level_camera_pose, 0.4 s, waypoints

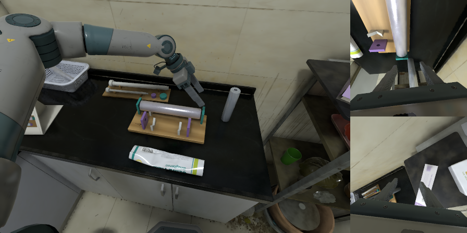R 581 171 459, -19 89 40, 67 42 -62, 78. L 108 451 512, 58 81 -4, 7 0 100, 80. Base. Head 6 49. Camera 1365, 0 75 66, 100 0 0
R645543365481589540567542438078 L527613378558581496507500600080 B500500500 E500500

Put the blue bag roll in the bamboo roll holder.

L544614378582557499501500600080
